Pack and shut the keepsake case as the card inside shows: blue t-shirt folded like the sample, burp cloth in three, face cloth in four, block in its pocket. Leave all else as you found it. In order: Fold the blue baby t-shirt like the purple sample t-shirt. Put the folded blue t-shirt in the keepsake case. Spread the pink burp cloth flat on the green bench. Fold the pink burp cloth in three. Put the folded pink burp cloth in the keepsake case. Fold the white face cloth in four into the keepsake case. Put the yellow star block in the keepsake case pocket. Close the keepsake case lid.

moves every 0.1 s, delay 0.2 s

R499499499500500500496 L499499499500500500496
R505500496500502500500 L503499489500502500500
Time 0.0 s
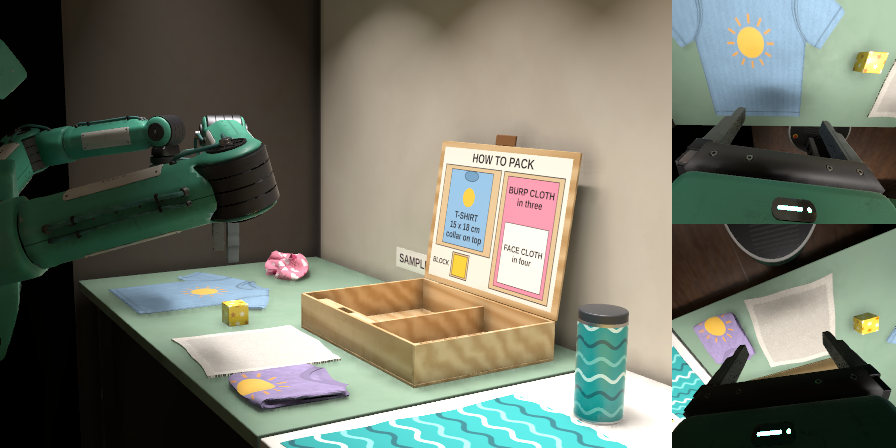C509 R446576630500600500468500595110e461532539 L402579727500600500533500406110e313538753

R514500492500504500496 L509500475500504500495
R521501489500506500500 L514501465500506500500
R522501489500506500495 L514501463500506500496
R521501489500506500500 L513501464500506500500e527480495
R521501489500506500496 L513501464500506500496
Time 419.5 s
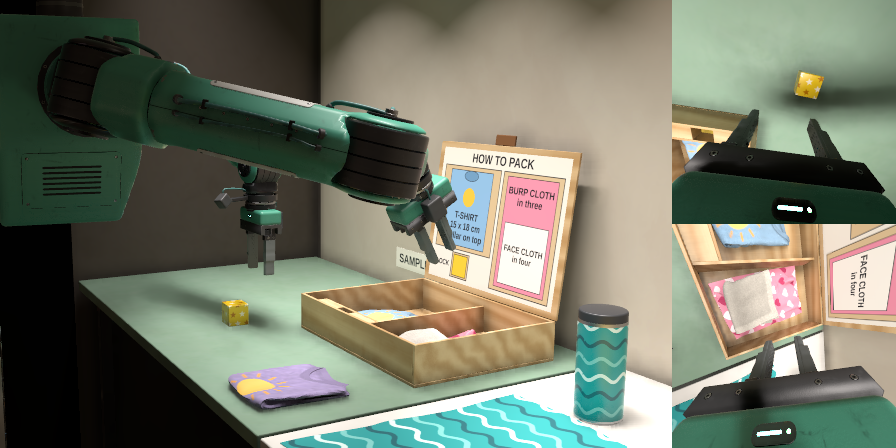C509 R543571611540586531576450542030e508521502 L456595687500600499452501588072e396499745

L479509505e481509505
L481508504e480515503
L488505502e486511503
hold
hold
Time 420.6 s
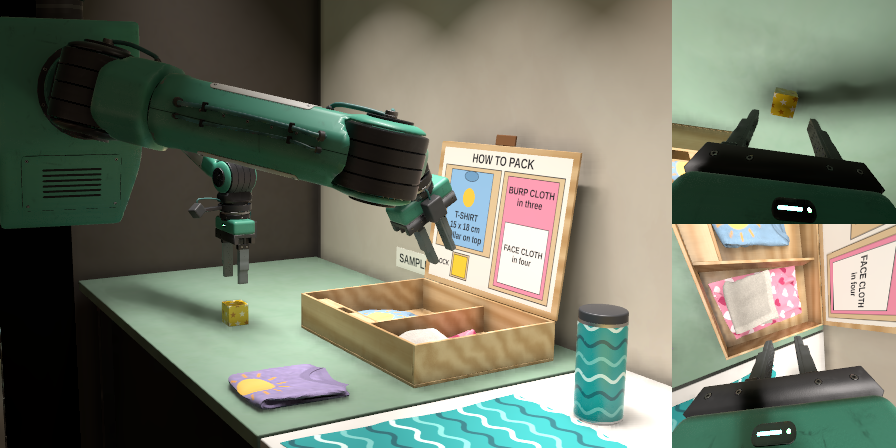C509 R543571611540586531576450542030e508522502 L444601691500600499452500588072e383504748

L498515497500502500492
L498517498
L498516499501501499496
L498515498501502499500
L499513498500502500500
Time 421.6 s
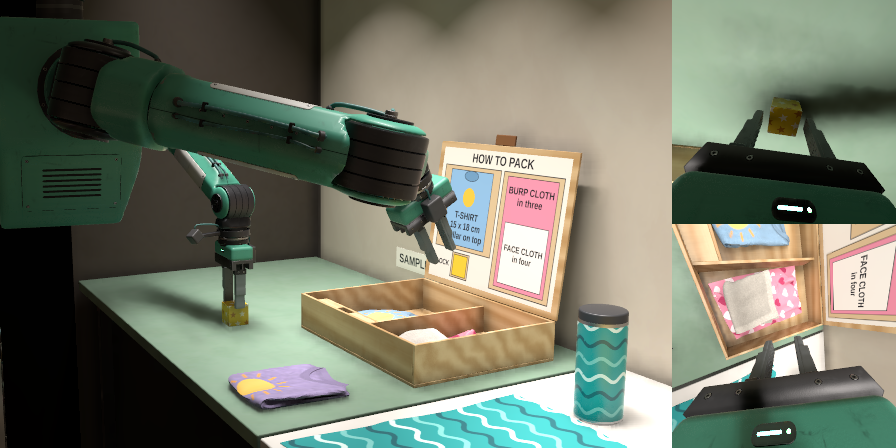C509 R543571611540586531576450542030e508522502 L443614690500600500456500590060e388510747

hold
L499499499500500499489
hold
L499499500500500500500
L500499500500500500489
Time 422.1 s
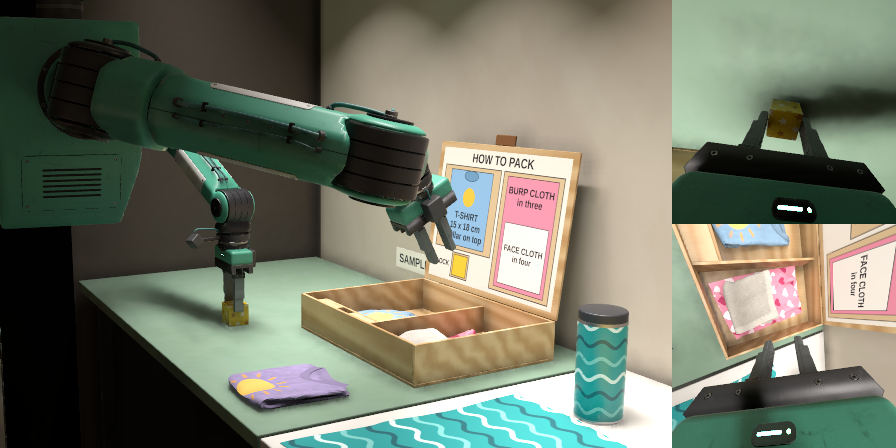C509 R543571611540586531576450542030e508522502 L443616690500600500456500590046e389512747

hold
hold
hold
L500487498
L502474498e499486501
L504470497
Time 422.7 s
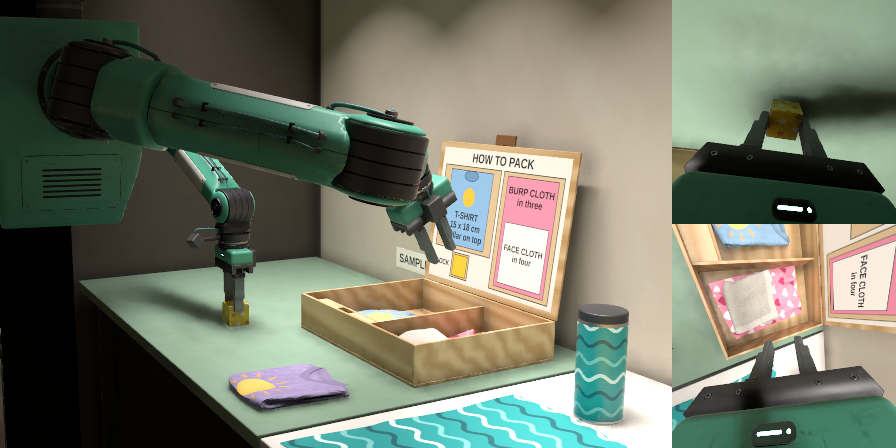C509 R543571611540586531576450542030e508522502 L443616690500600500456500590044e388511747

L506473496
L508476495
L511478494
L517480491
L523481487
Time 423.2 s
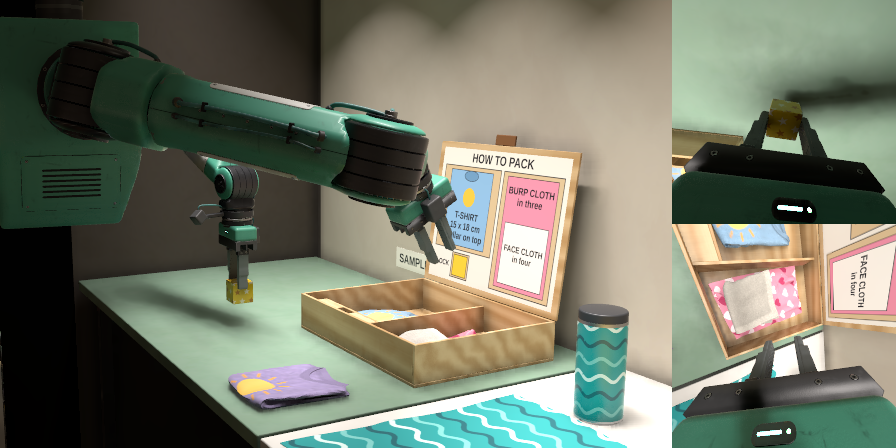C509 R543571611540586531576450542030e508522502 L446603689500600500456501590044e388505748

L531482483500499500500
L537484479
L540488478500499500500e545494483
L540492478
L540496479
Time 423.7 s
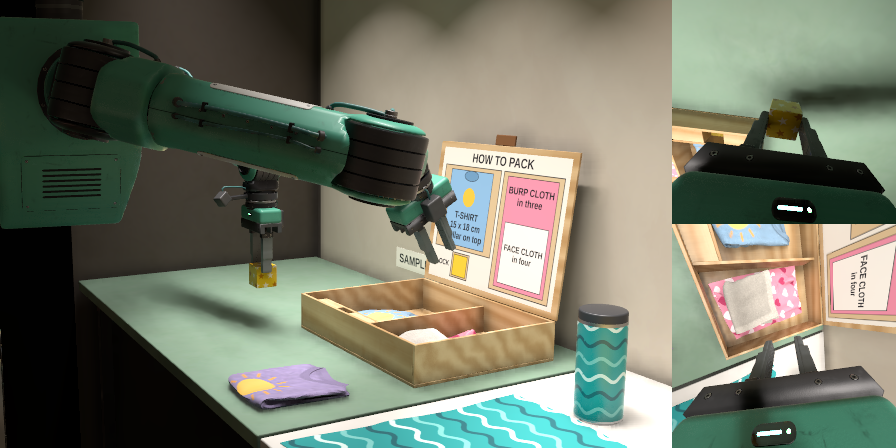C509 R543571611540586531576450542030e508522502 L461593681500600499455501589044e402501744

L539499479500499500500
L538500479
L537500479500499499500
L532500482e530501478
L525500486e523501482
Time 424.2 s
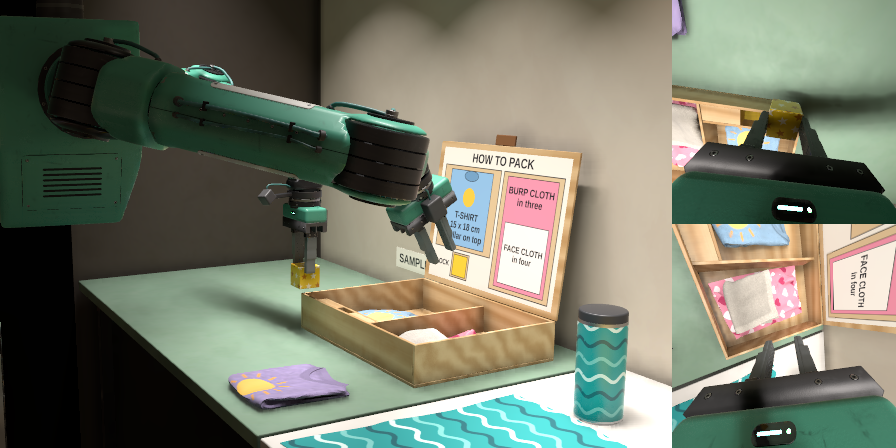C509 R543571611540586531576450542030e508521502 L483591669499600499454500589044e424502732

L517501491
L510503494
L507505496
L506507497
L504508497
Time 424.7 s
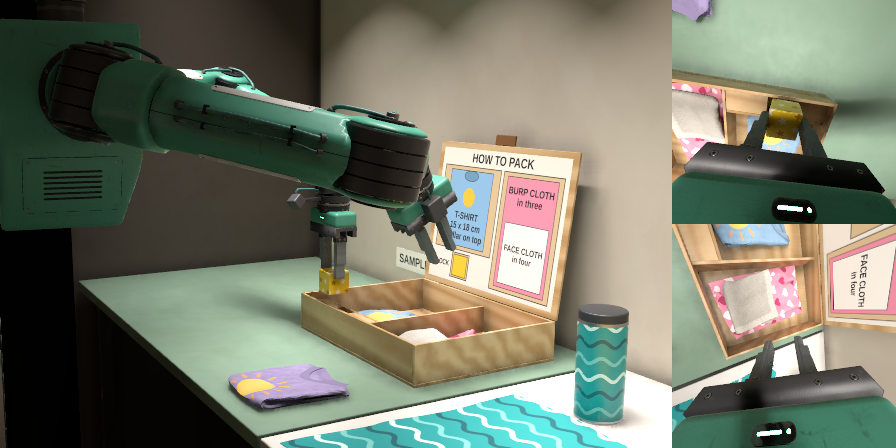C509 R543571611540586531576450541030e508522502 L496592662500600499453500588044e435503724

L502508498
L500505499
hold
hold
hold
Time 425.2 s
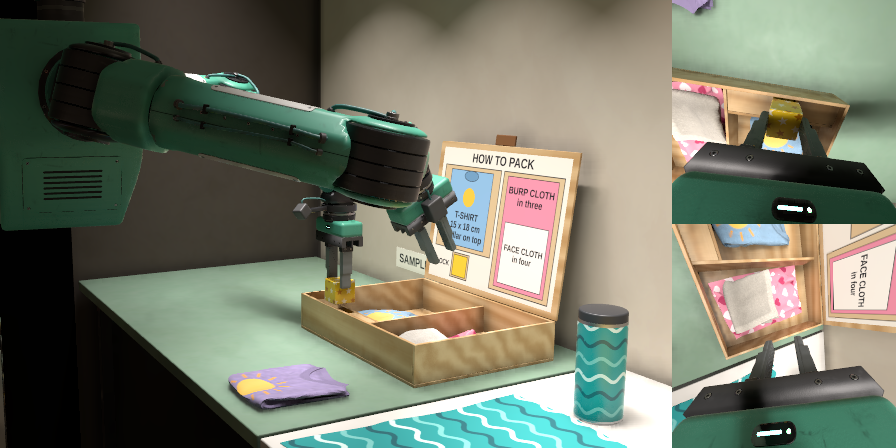C509 R543571611540586531576450541030e508522502 L498596661500600499453501588044e437506722

hold
hold
L499499501
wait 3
L498500500500499500500
L498501501
L498502501
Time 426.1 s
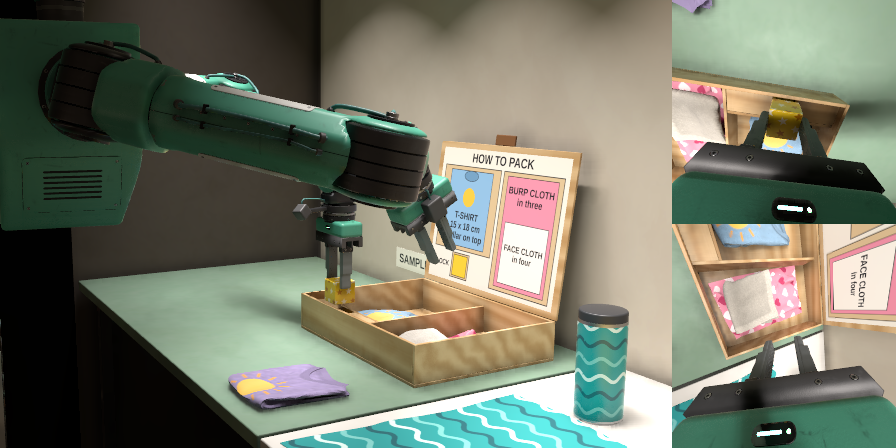C509 R543571611540586531576450542030e508522502 L498597661500600499453501588044e437506722

L499503500
L499504500
L499505500
L499505500
L499505500
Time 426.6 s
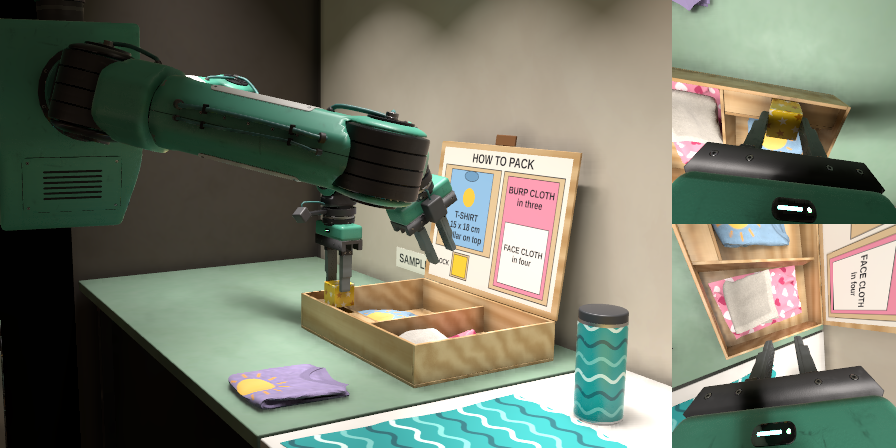C509 R543571611540586531576450542030e508522502 L498599661500600499452500588044e437507722

L499503500
L499502499
L499502499
L498502500
L498503500
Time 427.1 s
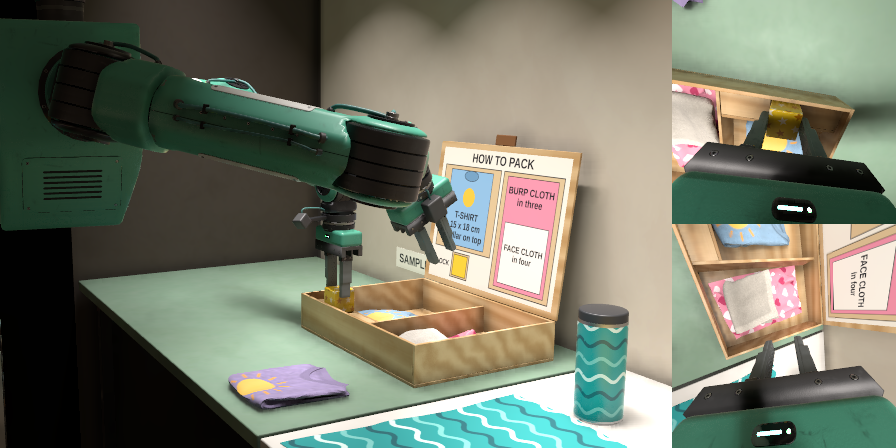C509 R543571611540586531576450542030e508522502 L498601661500600499452501588044e437509721

L498504500
hold
hold
L498501500
L498498500
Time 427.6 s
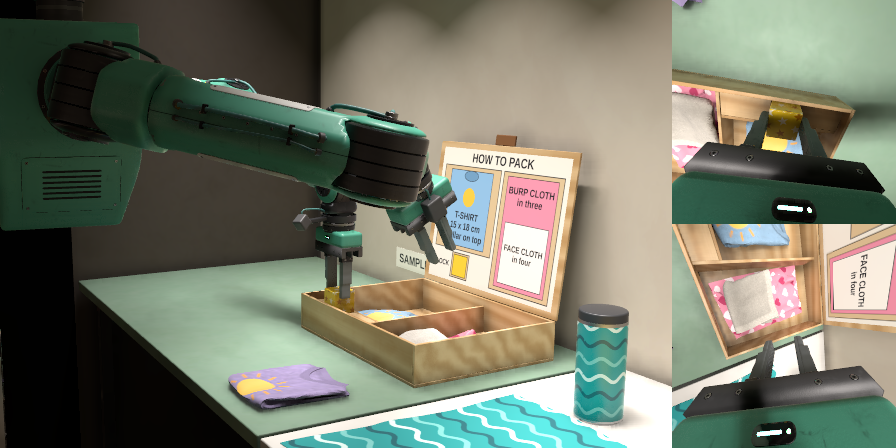C509 R543571611540586531576450541030e508522502 L498602661500600500452500588044e437509721

L499497500
hold
hold
L499499499
L499500499
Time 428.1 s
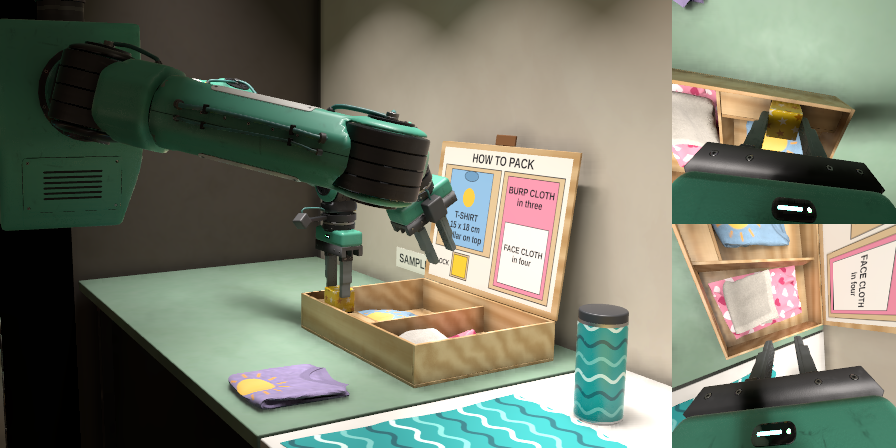C509 R543571611540586531576450542030e508522502 L498601661500600499452501588044e437509721

hold
L499501500
L498501500
L498501500
L499501500
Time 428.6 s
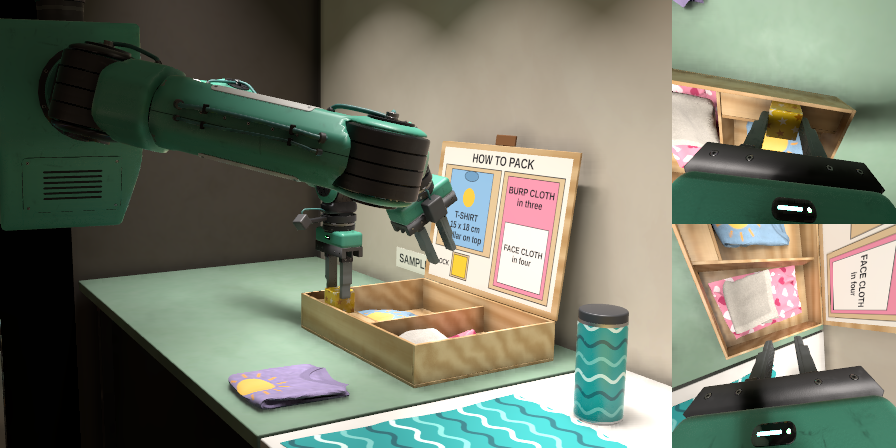C509 R543571611540586531576450542030e508522502 L498602661500600499452501588044e437509721

hold
hold
hold
L499502500
L499505500
L499506500e503503496
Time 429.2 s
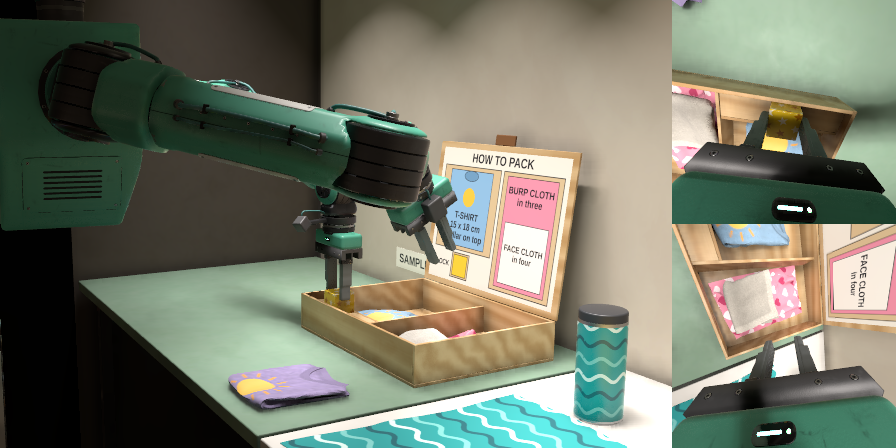C509 R543571611540586531576450542030e508522502 L498603661500600499452501588044e437510721

L499506500e503503496
L499506500e503502497
L498507500e503504497
L499504500e501506498
L499502500e501506498
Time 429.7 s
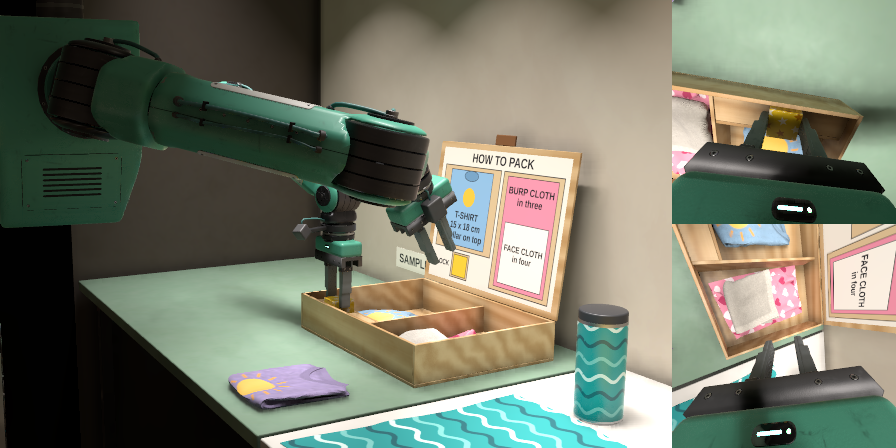C509 R543571611540586531576450542030e508522502 L498607661500600499452501588044e438511720

L498502500e502502498
L499502500e502502498
L499502500
L499502500
hold
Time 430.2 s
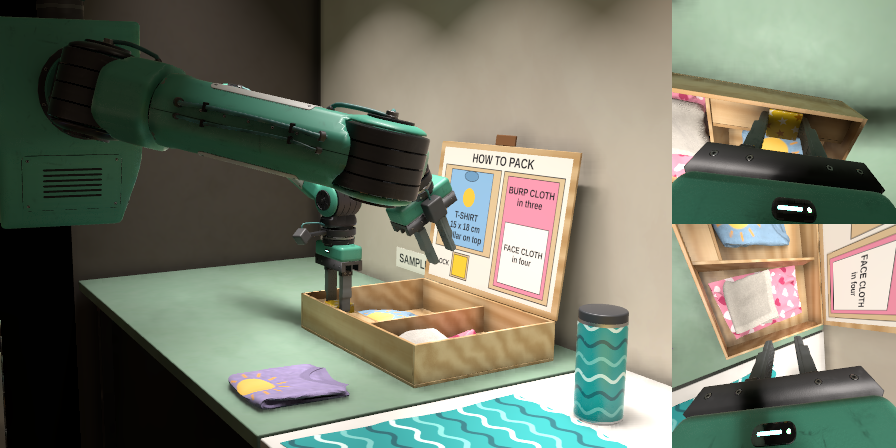C509 R543571611540586531576450542030e508522502 L498608661500600500452501588044e438512720

hold
L499500500500500500510
L499499500500500500504
L499499500
hold
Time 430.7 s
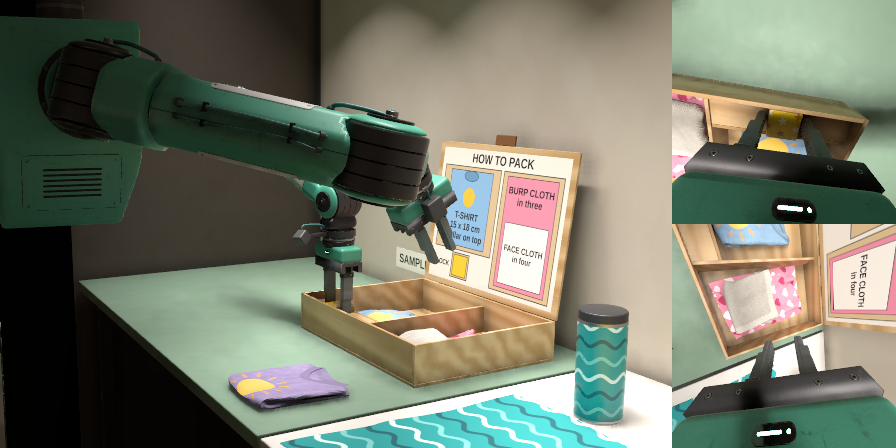C509 R543571611540586531576450541030e508522502 L498609661500600499452501588053e438513720

L499499500500500500514
L499498500
L499495500
L499490500
L498485500
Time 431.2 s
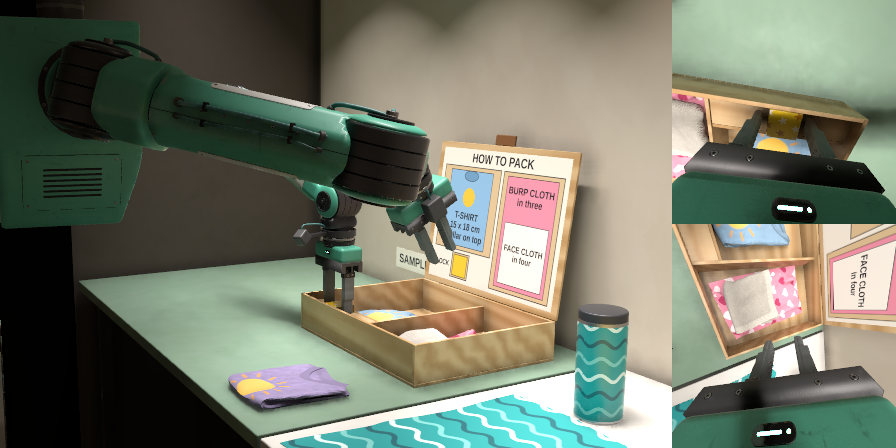C509 R543571611540586531576450542030e508522502 L498609661500600499452501588062e438513720

L498480500
L500476500
L503474501501500500503
L505474503500500500505
L509471505500500500500e502484499
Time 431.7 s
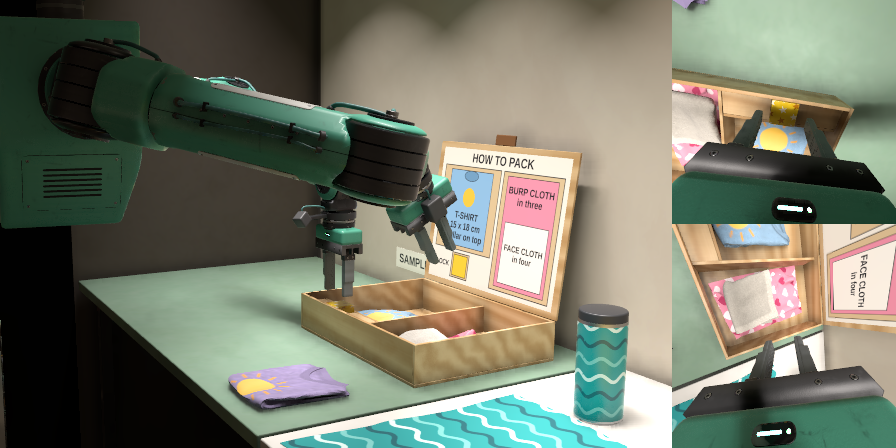C509 R543571611540586531576450542030e508522502 L499599661500600500452500588062e437508721

L512468506500500500503
L514466506
L512473505
L505487503
hold
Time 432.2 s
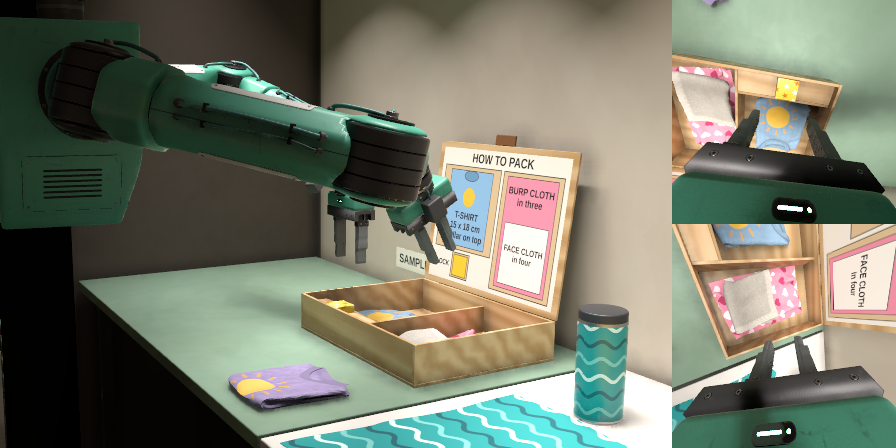C509 R543571611540586531576450542030e508522502 L505582664500600500452500588070e437500722

hold
L499499500
R502491505500501499500 L490497504500500500504
R507476514501501497500 L473494512
R510466522501501495504 L461493518500500500508e472492523
R510465524500501495500 L458493520e468492524
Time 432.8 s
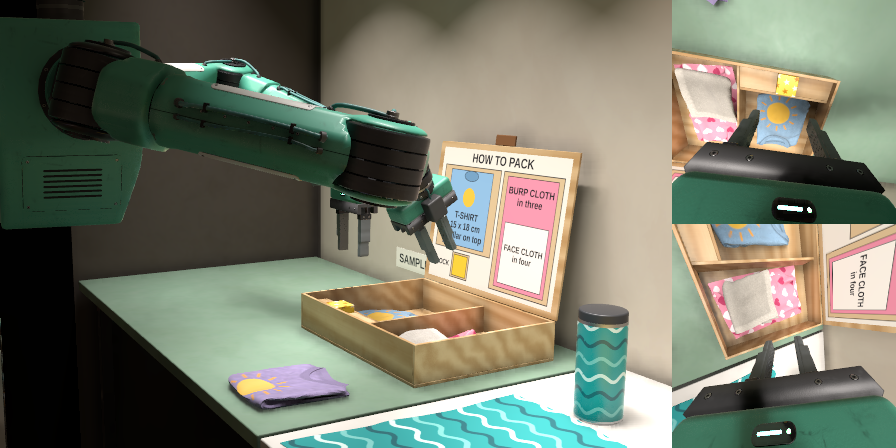C509 R544570612540586531576450541030e508521503 L504580665500600500452500588070e436498723

R511465524500501495500e509484526 L460492518500500500504e469494523
R512467523501501495500e507483527 L461493517e467496520
R512470523501502495504 L463494516500500500504e468496518
R512473523501502495500 L464494516
R512473524501501494500 L465494516500500501504
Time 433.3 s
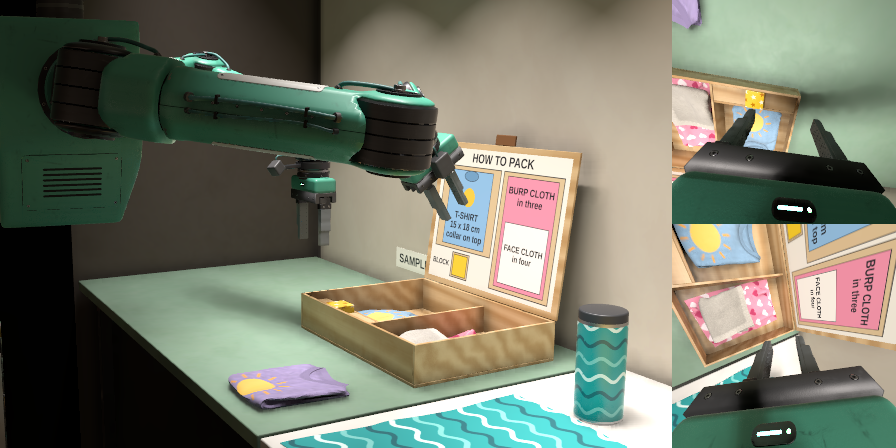C509 R550552624548582531572443539034e512513515 L483577675500600500452500588082e418494736

R512475525500501494500 L465496515
R512477525500501496500 L467496515500500500503
R512479525501501497500 L469496514
R512480525502500497500 L469496513500500501504
R512481525 L470496513
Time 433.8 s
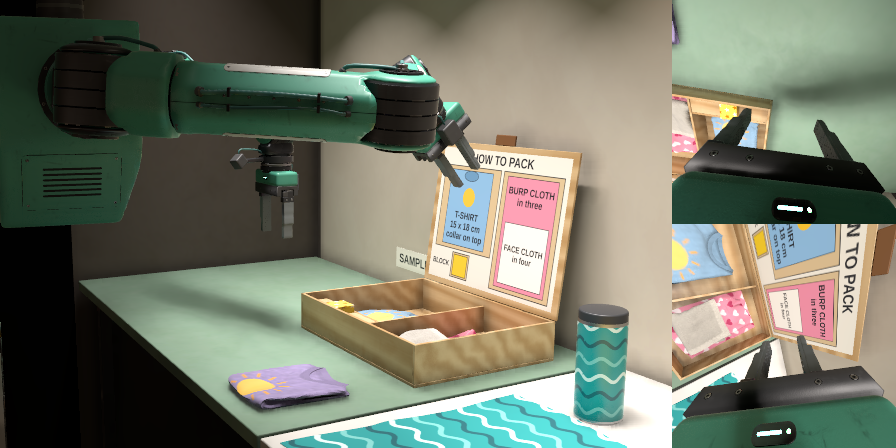C509 R557538638556577530568437537038e515507530 L465575684501600500452501588093e398494744

R513482525501500498500 L471496513500500500503
R512483526501500498500 L471497513e465500505
R512484527501500498500 L472497513500500500503
R512484527502500498500 L473497512
R513485527502500498500 L474497511501500501504
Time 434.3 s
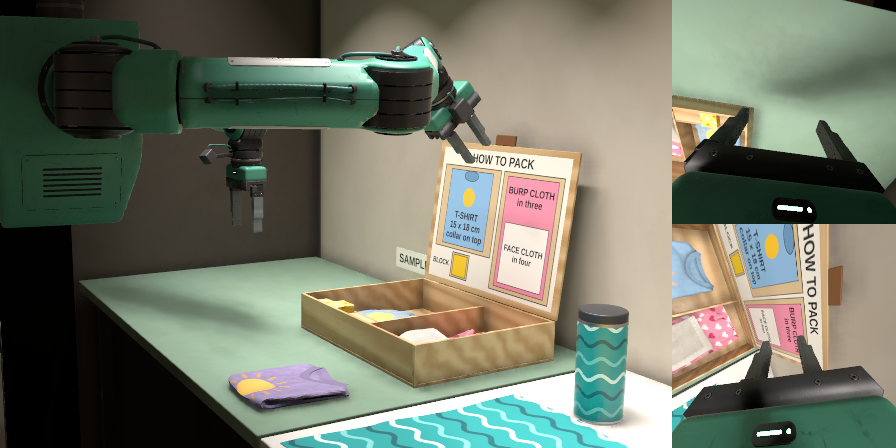C509 R565529653559575531566434536038e514502545 L449573692500600499452501588100e378494749

R513487527501500498500 L475497510
R513488528501500497500 L476498510500500500503
R512490528 L476499510
R509493521501500498500 L482499508
R504496509 L491499503
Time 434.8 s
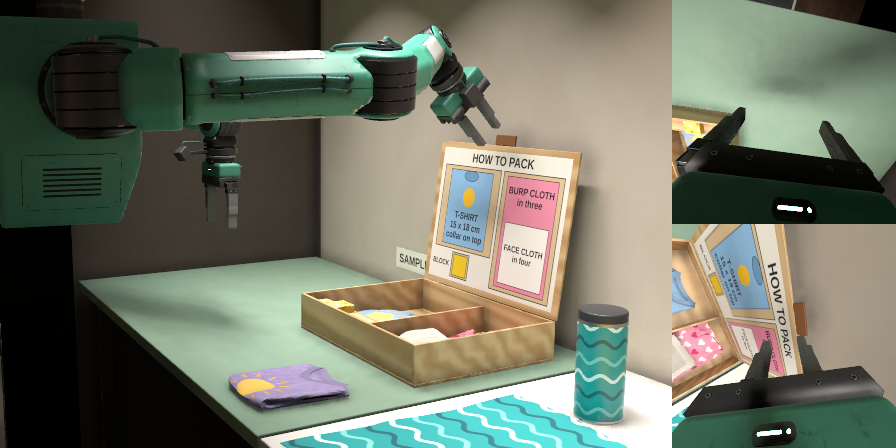C509 R573522669561572532563431534038e510497563 L435572699500600500452500588110e358497749

hold
hold
hold
hold
hold
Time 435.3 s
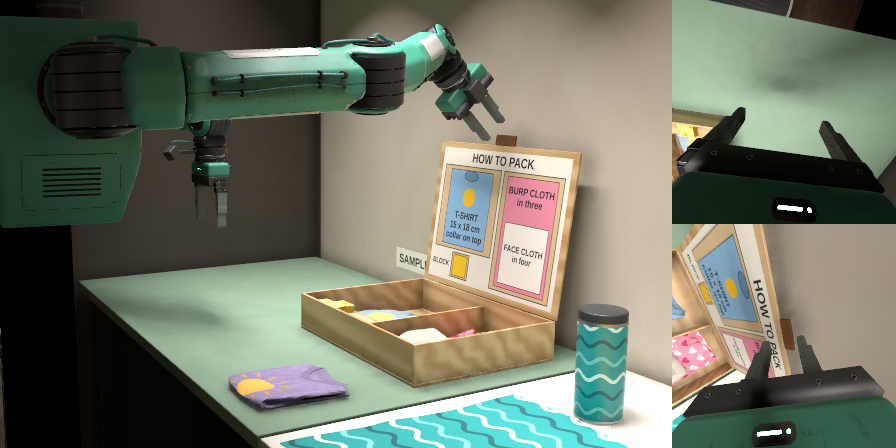C509 R575520675562571533562430534038e508496571 L430572702500600500452500588110e352499748

R497498498
hold
L500498498
hold
hold
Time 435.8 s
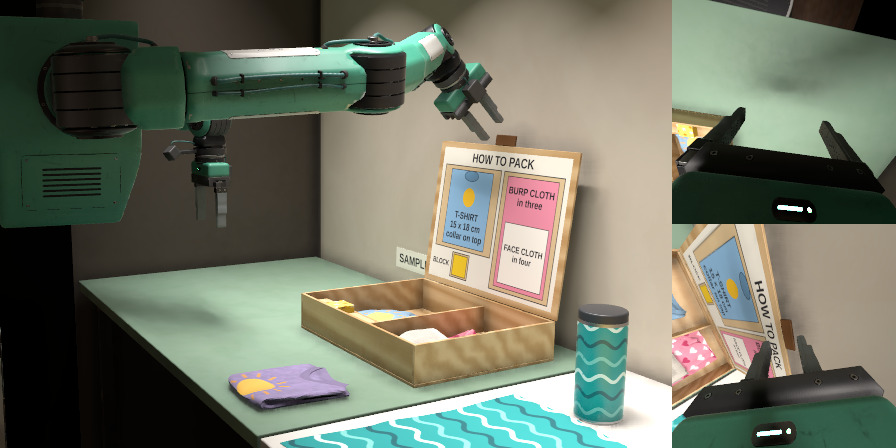C509 R575520675562571533562429534038e508496570 L430572702500600499452501588110e351499748

R502504500500500500503
R506508502500500500504
R507510503
R507509503501500500506
R507509502
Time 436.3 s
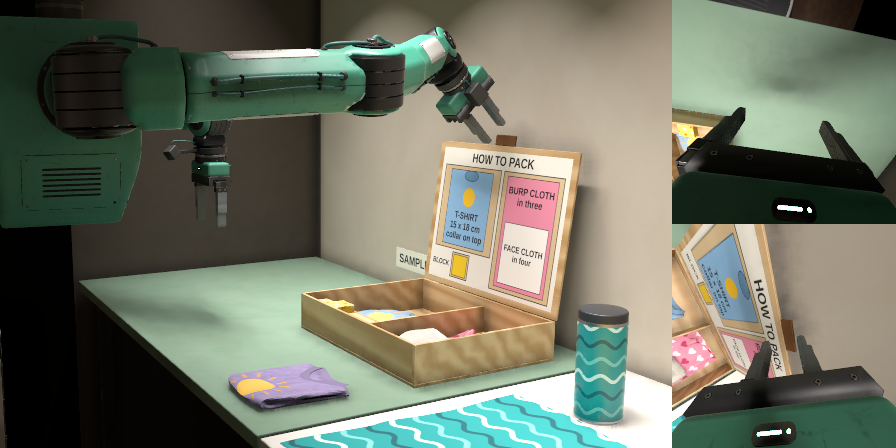C509 R576522676562571533562430534038e507497572 L430572702500600500452500588110e351499748

R507509502500500500503
R506509502
R506508502
R503504501
hold
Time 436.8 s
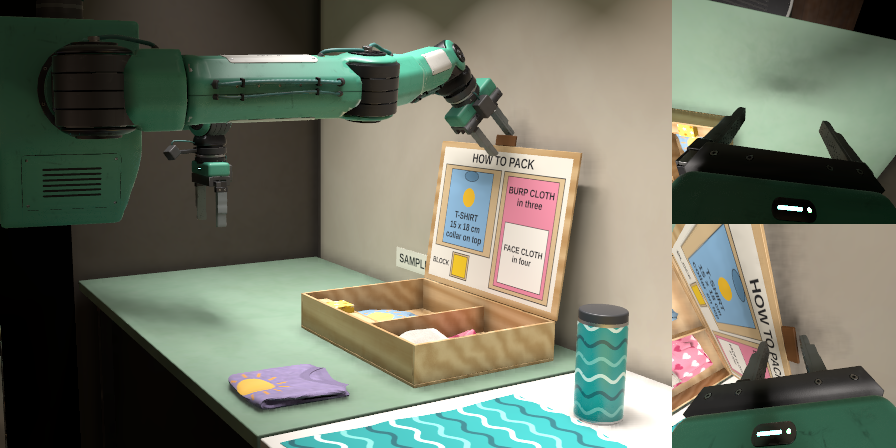C509 R581528678562571533563430534046e505500576 L430572702500600500452500588110e351499748

hold
hold
hold
R500499498
R501499497
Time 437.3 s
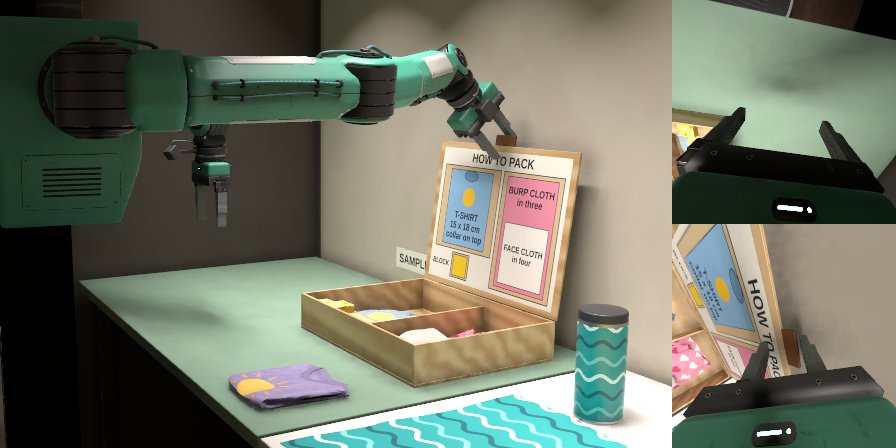C509 R582529679562571533562430534046e505500578 L430572702500600500452500588110e351499748

R500499497
hold
hold
R496498496500500500497
R492498494500500500495
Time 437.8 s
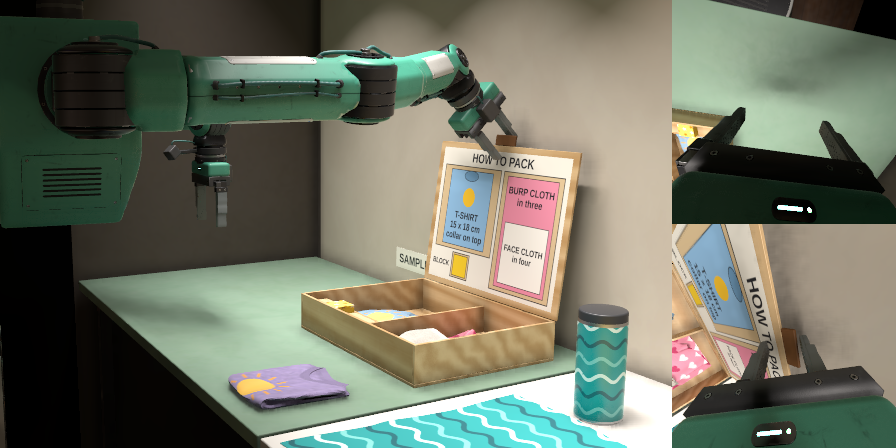C509 R582529678562571533562430534046e505500578 L430572702500600500452501588110e351499748

R489497492
R486497491500500500497
R483497490
R481497489500500500496
R478498487
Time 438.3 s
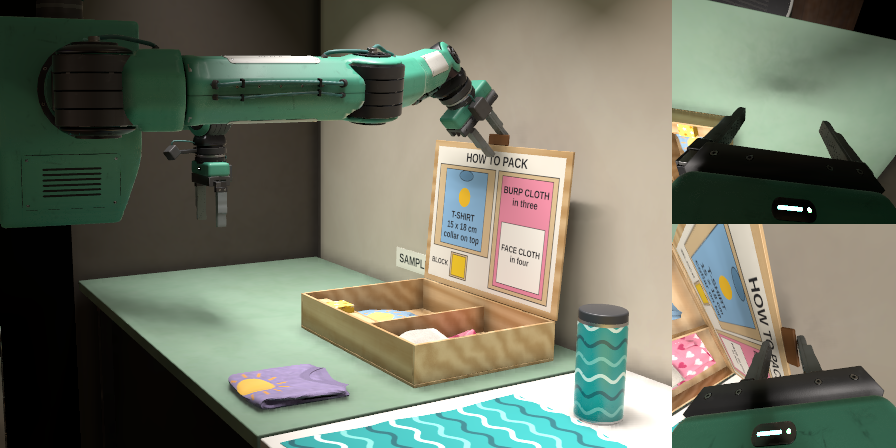C509 R577528675562571533562429534038e507500572 L430572702500600499452501588110e351499748

R476499485500500500496
R473500483
R470501482500500501496
R468503482
R468506482500500500497
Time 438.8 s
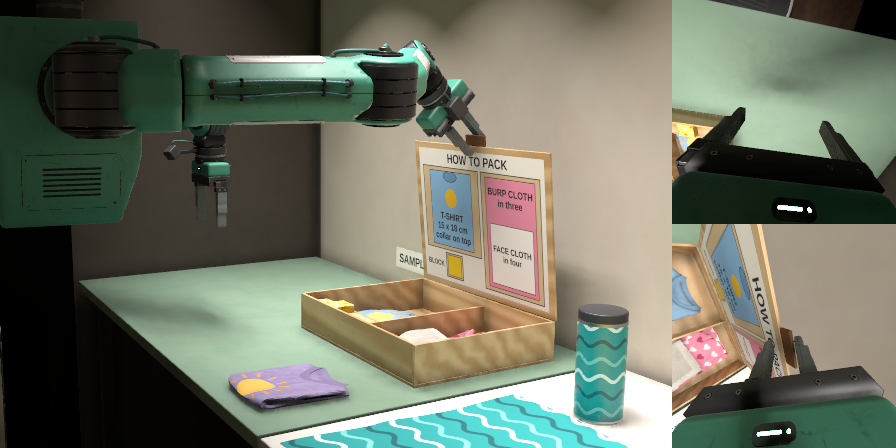C509 R564528668563571533562429534027e511500561 L430572702500600499452501588110e351499748

R468508481
R468509481500500500497
R469511482
R469513482
R470516482500500501500
